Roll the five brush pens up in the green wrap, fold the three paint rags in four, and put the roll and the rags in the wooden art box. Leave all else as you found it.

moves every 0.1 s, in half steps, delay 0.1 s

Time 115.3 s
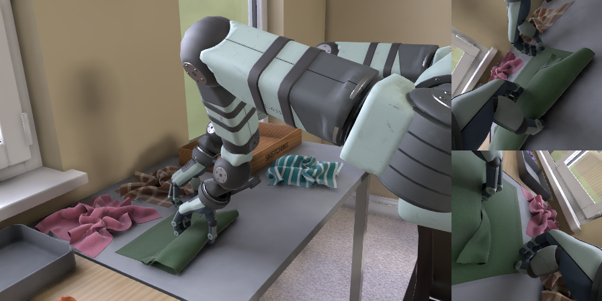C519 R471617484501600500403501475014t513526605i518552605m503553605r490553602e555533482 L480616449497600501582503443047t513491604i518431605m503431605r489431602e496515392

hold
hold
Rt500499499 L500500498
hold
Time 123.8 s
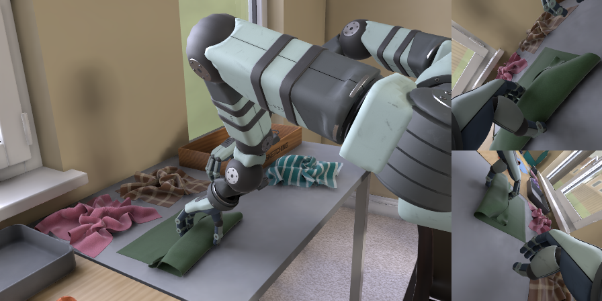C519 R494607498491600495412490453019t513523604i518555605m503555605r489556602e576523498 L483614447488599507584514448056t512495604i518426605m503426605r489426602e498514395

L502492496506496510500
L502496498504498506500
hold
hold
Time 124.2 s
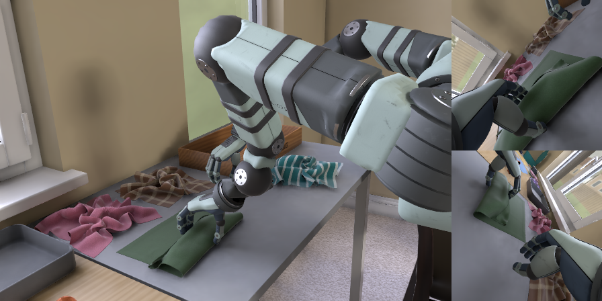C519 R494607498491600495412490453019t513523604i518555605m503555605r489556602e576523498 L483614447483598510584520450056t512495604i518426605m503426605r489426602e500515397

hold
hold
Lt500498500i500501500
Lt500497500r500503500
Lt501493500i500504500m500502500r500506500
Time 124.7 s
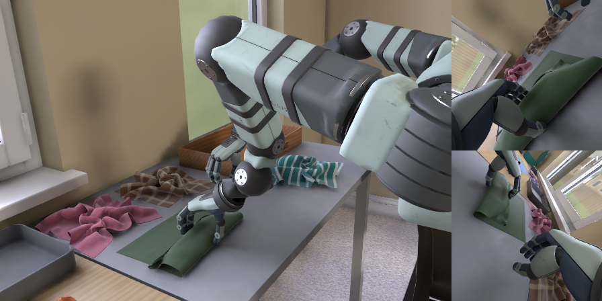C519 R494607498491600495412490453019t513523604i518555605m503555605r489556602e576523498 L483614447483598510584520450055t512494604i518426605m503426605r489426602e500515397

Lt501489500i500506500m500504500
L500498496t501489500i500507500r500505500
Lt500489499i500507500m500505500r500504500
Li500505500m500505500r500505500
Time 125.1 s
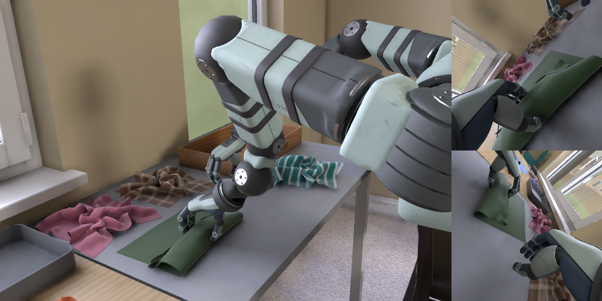C519 R494607498491600495412490453019t513523604i518555605m503555605r489556602e576523498 L483613447483598510584520450040t513484604i518433605m503430605r489432602e500515397

L502498498t500497500i500504500m500505500r500506500
Lr500505500
Lt500501500m500503500r500505500
hold
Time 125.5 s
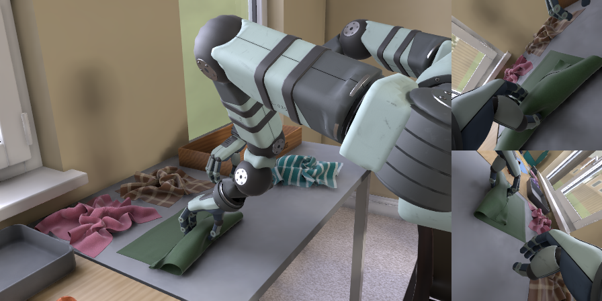C519 R494607498491600495412490453019t513523604i518555605m503555605r489556602e576523498 L483613447483598510584520450032t513481604i518437605m503435605r489438602e500515397

Lt500501500m500501500r500501500
Lt500502500i500501500m500501500r500497500
Lt500502501m500501500
Lt500500501i500502500m500502500r501500500
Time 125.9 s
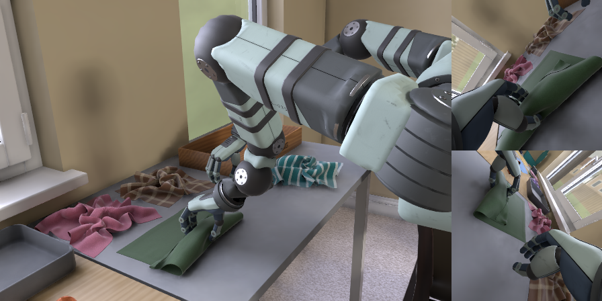C519 R494607498491600495412490453019t513523604i518555605m503555605r489556602e576523498 L483613447483598510584520450032t513482604i518437605m503437605r489438602e500515397

Lt500499500i500501500m500500501r501503500
Lt500494499i500503500m500502500r500505500
Lt500489498i500506499m500503499r500505500
Lt501488498i500507499m500504499
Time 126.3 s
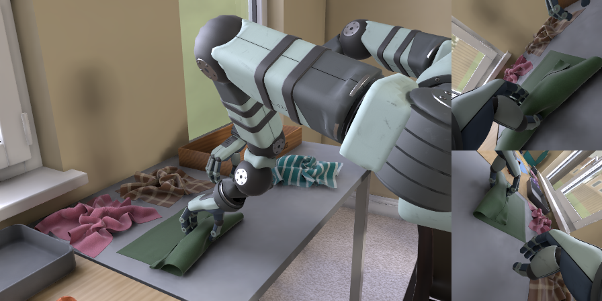C519 R494607498491600495412490453019t513523604i518555605m503555605r489556602e576523498 L483613447483598510584520450030t513481604i518439605m503438605r490441602e500515397

hold
Lt501493498i500504499m500503499r500503500
Lt500496499i500504500m500503500
Lt500497500i500503500r500503500
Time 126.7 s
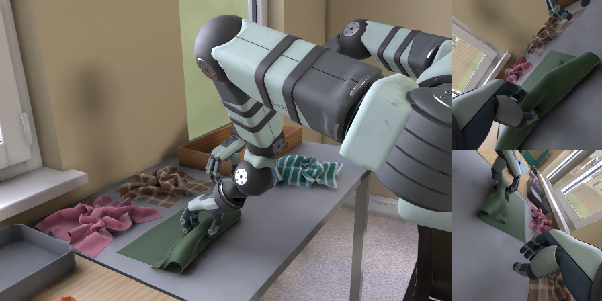C519 R494607498491600495412490453019t513523604i518555605m503555605r489556602e576523498 L483613447483598510584520450016t513472603i518444604m503442604r490445602e500515397

Lt500499500
Lt500499500r500503500
Lt500500501
Lt500501501i500501500
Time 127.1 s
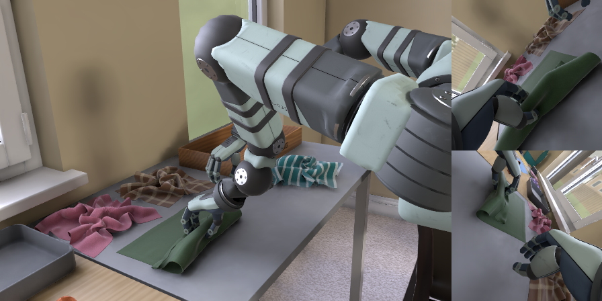C519 R494607498491600495412490453019t513523604i518555605m503555605r489556602e576523498 L483613447483598510584520450015t513473603i518445605m503444605r490447603e500515397

hold
Lr500502499
hold
hold
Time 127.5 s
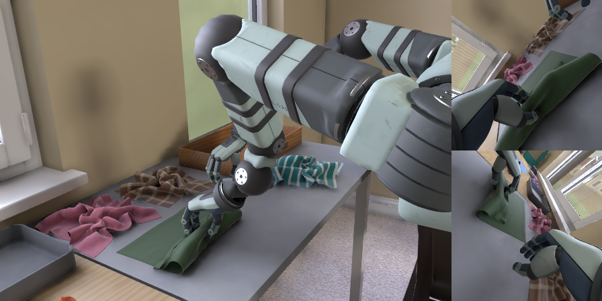C519 R494607498491600495412490453019t513523604i518555605m503555605r489556602e576523498 L483613447483598510584520450017t513474604i518445605m503444605r489448602e500515397

Lt500501500
hold
Lr500501500
Lm500500501
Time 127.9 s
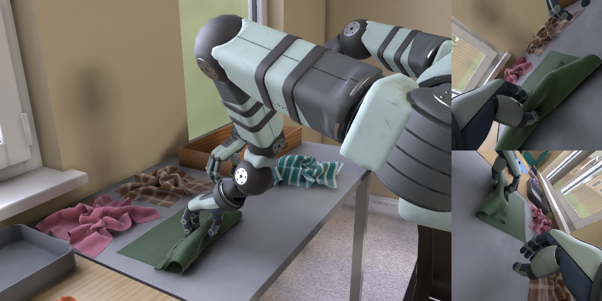C519 R494607498491600495412490453019t513523604i518555605m503555605r489556602e576523498 L483613447483598510584520450018t513475604i518445605m503444605r489449602e500514397

hold
hold
hold
hold
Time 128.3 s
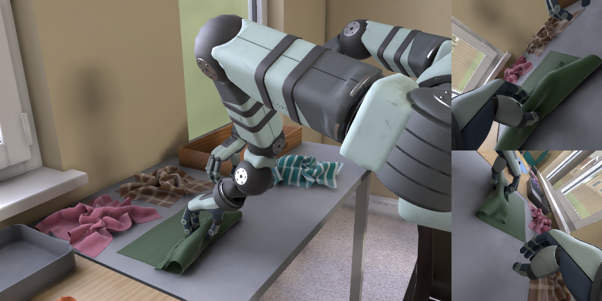C519 R494607498491600495412490453019t513523604i518555605m503555605r489556602e576523498 L483613447483598510584520450018t513476604i518445605m503444605r489449602e500515397

hold
Le492506494
L500500498498500498500t500501500i500499500r500499500
L498500498498500496500t500504500i500496500m500497500r500493500
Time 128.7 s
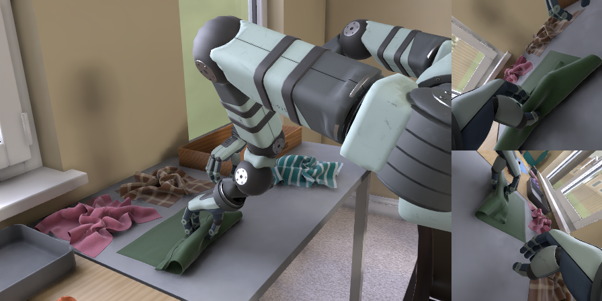C519 R494607498491600495412490453019t513523604i518555605m503555605r489556602e576523498 L483613447483598510584519450018t513476604i518445605m503444605r489449602e499515396

Lt500502500i500498500m500499500r500494500
L498498498498500498500t500505500i500495500m500496500r500492500
L498498500498500496500t500502500i500499500m500499500r500497500
Lt500505500i500496500m500496500r500495500
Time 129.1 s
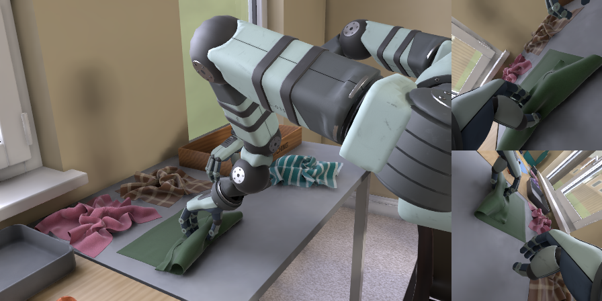C519 R494607498491600495412490453019t513523604i518555605m503555605r489556602e576523498 L482613447486599508585516449026t513480604i518441605m503441606r489441602e498515395

L500498498498500498500t500501500i500499500m500499500r500499500
L500498498498500496500t500504500i500496500m500496500r500496500
L498498500t500501500i500499500m500499500r500499500
L498498500500500498500t500504500i500496500m500496500r500495500
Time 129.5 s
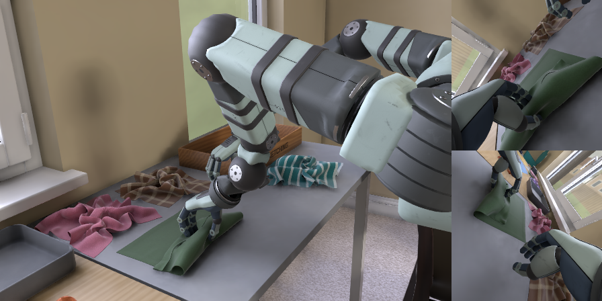C519 R494607498491600495412490453019t513523604i518555605m503555605r489556602e576523498 L482613447488599507585514449032t513483604i518439605m503438606r489438602e498514394

L500498498498500496500t500501500i500499500m500499500r500499500
L500494498498498496500t500504500i500496500m500496500r500496500
L500492498498498496500t500501500i500499500m500499500r500499500
L500490498496498494500t500504500i500496500m500496500r500496500
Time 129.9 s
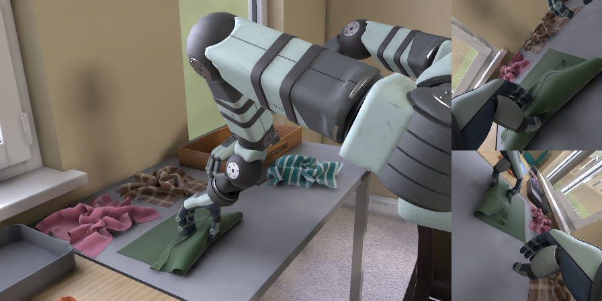C519 R494607498491600495412490453019t513523604i518555605m503555605r489556602e576523498 L482613448491599506586511450038t513486604i518436605m503435606r489435602e498514394

L502488498496498494500t500501500i500499500m500499500r500499500
L502488498498498494500t500504500i500496500m500496500r500496500
L500490498498498496500
L500494498t500503500
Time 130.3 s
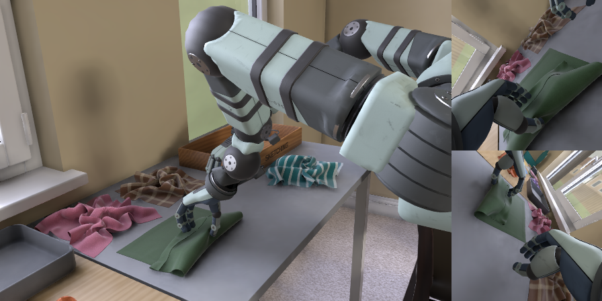C519 R494607498491600495412490453019t513523604i518555605m503555605r489556602e576523498 L482611448495600503587506451044t512489605i518433605m503432606r489432602e497512392

L502496498500500498500
L502498498
L500500496500500500500
L500500496
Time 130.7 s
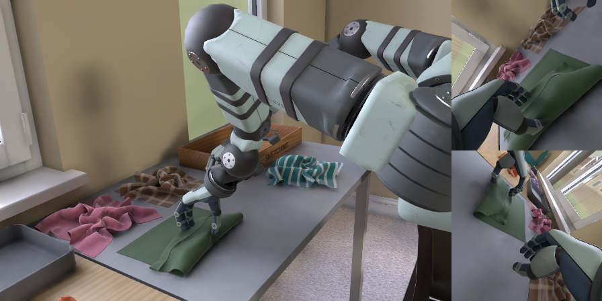C519 R494607498491600495412490453019t513523604i518555605m503555605r489556602e576523498 L482610448496600502587505451047t512491605i518431605m503430606r489430602e497511392

hold
hold
hold
hold
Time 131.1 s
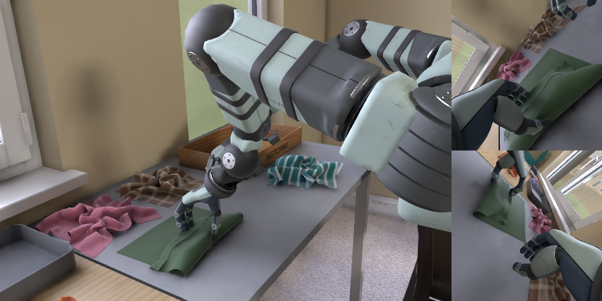C519 R494607498491600495412490453019t513523604i518555605m503555605r489556602e576523498 L482610447496600502587505451047t512491605i518431605m503430606r489430602e497511392

hold
hold
hold
hold
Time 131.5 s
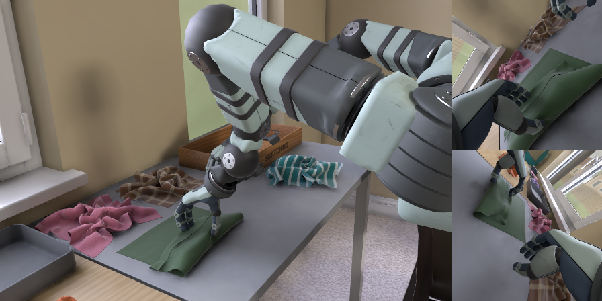C519 R494607498491600495412490453019t513523604i518555605m503555605r489556602e576523498 L482610447496600502587505451047t512491605i518431605m503430606r489430602e497511392

hold
hold
R492498490 L502498496t500503500i500497500m500497500r500497500
R481498483502500498500m500499500r500499500 L504498496t500501500i500498500m500499500r500499500
R473500479 L504496494t500504500i500496500m500496500r500496500
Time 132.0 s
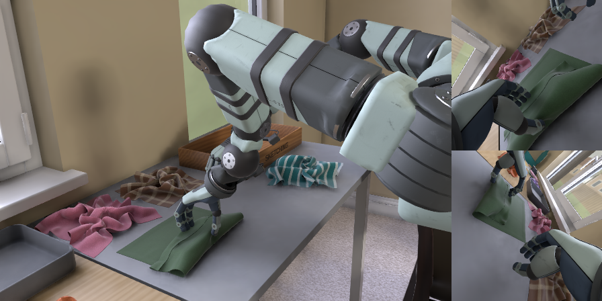C519 R493607497491600495412490453019t513523604i518555605m503555605r489556602e576523498 L482610447496600502587505451048t512491605i518430605m503430606r489430602e497511392

R469500475502502498500t500501500i500499500 L506496494t500501500i500499500m500499500r500499500
R465500473502502496500 L508496494t500504500i500496500m500496500r500495500
R463500471502502496500r500499500 L510498492t500502500i500499500m500499500r500499500
R461502469502502496500 L508498492500500498500t500505500i499496500m500496500r500496500
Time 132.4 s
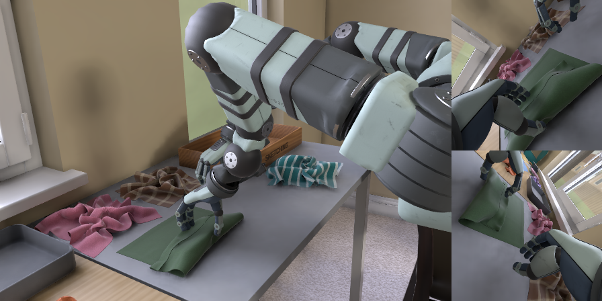C519 R487608492494600496412493454018t513524604i518555605m503555605r489555602e570523494 L483610446496600502587505451054t512494605i518427605m503427606r489427602e498510392

R459502467504502498500 L508496492t500502500i499499500m500499500r500499500
R459504467504502498500i500499500m500499500 L508496492t500504500i500495500m500496500r500496500
R461502467502502496500m500499500r500499500 L510496494t500502500i500498500m500498500r500498500
R463504469502502496500t500505499i500497499 L510498494t500505500i500495500m500495500r500495500
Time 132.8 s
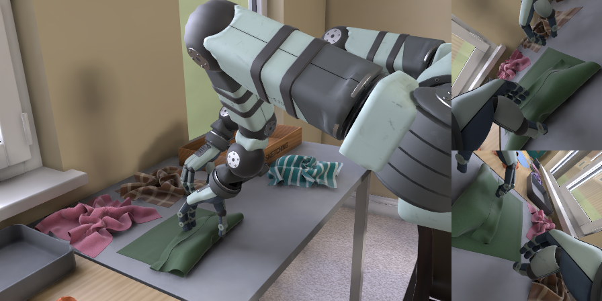C519 R478609486497600498411496455017t513524604i518554605m503554605r489554602e562526488 L485609445497600502587504451061t512498605i517424605m503424606r489424602e498510391

R465504473t500501500i500499500m500499500 L508498494498500500500t500502500i500498500m500498500r500498500
R469504475502502498500 L508498494t500504500i500496500m500495500r500495500
R475506475502502498500t500499500 L508498494i500498500m500498500r500498500
R481504479 L506498494t501505500i500495500m500495500r500495500
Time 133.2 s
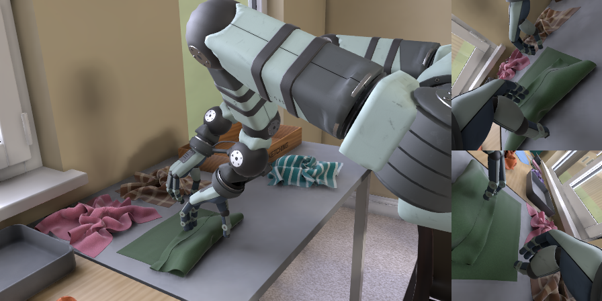C519 R470610480500600499410499456014t513526604i518553605m503553605r490554602e555529481 L487609444497600501587503451069t512502605i518420605m503420606r489419602e498509392

R485506482 L504498496t501507499i500495500m500493500r500494500
R492508486 L504502498i500495499m500493499r500493500
R496512488 L504506498t500504499i500496499
R496514492 L504510496
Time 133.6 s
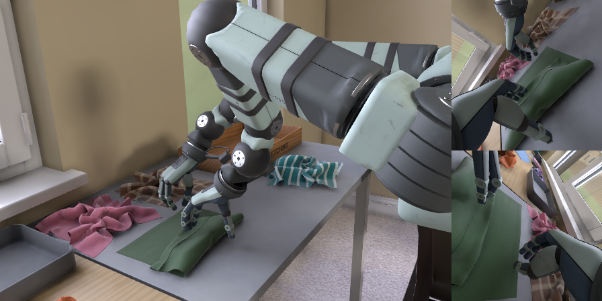C519 R467612476500600500410500457015t513526604i518553605m503553605r490554602e552532478 L487609444497600501587503451080t513509604i518413605m503413606r489412603e498509392

R498516492 L502512498
R498512494 L502512498
R500508496 L502508498
R502504496
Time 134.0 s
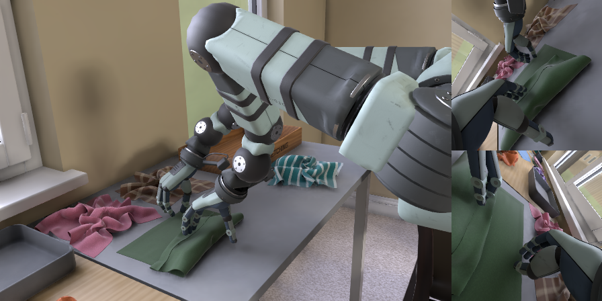C519 R465616475500600500410500457015t513526604i518553605m503553605r490554602e550535476 L488612443497600501587503451080t513511603i518411604m503411605r489410602e498511393

hold
hold
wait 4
R504498500
hold
